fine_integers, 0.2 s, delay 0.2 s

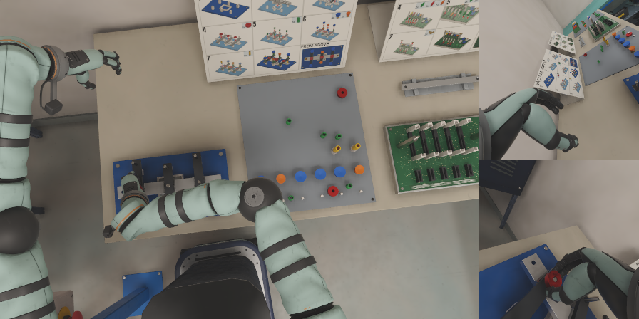R 438 140 61, -1 0 -100, 98 19 -1, 22, tips 11 22 104, 20 57 105, 5 55 105. L 661 123 296, 0 0 -100, -49 87 0, 50, tips 13 -8 105, 20 -71 106, 5 -71 106. Base. Camera 308 -125 1042, 17 -2 -99, -15 -99 0
43786,14018,6060,-19906,-24175,78,2196,1127,2157,10443,2012,5690,10487,527,5535,10453,66133,12267,29605,-7925,30364,-1,4999,1263,-806,10463,2034,-7063,10551,541,-7068,10565,0,0,0

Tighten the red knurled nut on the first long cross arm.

43882,14260,6180,-25700,-18260,-54,696,1527,3457,10143,1912,5090,10387,527,5135,10353,66176,12378,29572,-7927,30371,-30,5002,1267,-783,10464,2032,-7118,10550,539,-7121,10566,4,5,1
